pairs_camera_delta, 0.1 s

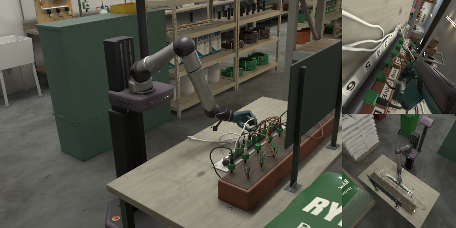R 418 78 1738, 69 58 -44, 69 -33 65, 0, tips 18 36 106, 18 57 108, 6 45 62, -10 43 56, -22 42 51. Base. Camera 845, -6 -92 -38

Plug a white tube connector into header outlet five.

position x=+2 y=+6 z=+1 rotation rx=-1.8 ry=+1.3 rz=-1.7 grip=-1 thumb thumb_x=+2 thumb_y=+18 thumb_z=-11 index index_x=+4 index_y=-16 index_z=-11 middle middle_x=+0 middle_y=+0 middle_z=+0 ring ring_x=+0 ring_y=+0 ring_z=+0 little little_x=+0 little_y=+0 little_z=+0 | base forward=+0 left=+0 turn_left=+0.0
